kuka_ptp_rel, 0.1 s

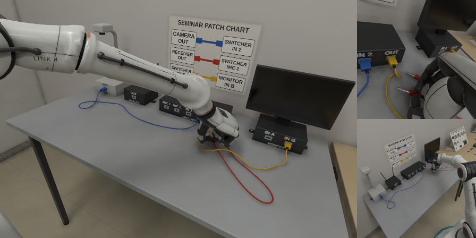R joints 28 30 84 -2 32 3, 741 -306 15, 13 18 -98, 77 -64 -1, 0, tips 25 52 154, 26 81 156, 9 63 91, -14 58 81, -31 59 74. Torso joints 271. Base. Camera 155 -515 467, 73 45 -51, 56 -83 6

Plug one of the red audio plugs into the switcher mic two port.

PTP_REL {A1 -1.84, A2 -2.19, A3 0.78, A4 -5.23, A5 3.57, A6 7.76}
SET_middle({middle_x 0.0, middle_y 0.9, middle_z -1.5})
SET_ring({ring_x -0.9, ring_y 1.7, ring_z -0.3})
SET_little({little_x -0.4, little_y 0.9, little_z -0.6})
